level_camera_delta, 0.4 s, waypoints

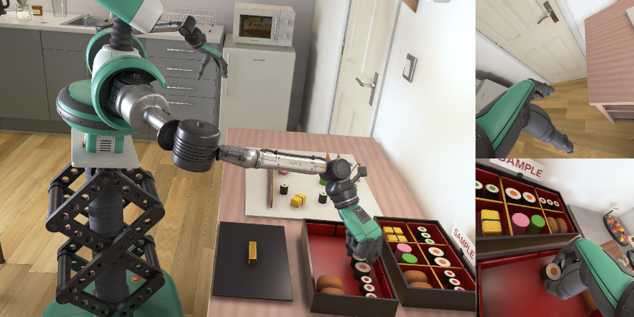R 340 652 867, 0 100 1, 69 1 -72, 18, tips 15 23 124, 15 69 125, 7 44 68, -10 41 61, -21 40 55. L -70 478 1763, 0 100 0, -88 0 -48, 96, tips 15 12 123, 21 -106 124, 4 -106 125, -13 -107 122, -28 -104 102. Base. Camera 689, 3 43 90, 100 -7 0

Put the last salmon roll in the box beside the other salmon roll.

R500500500500500500501t500499500i500501501m500500501r500500501l500500500 L500500500 B500500500
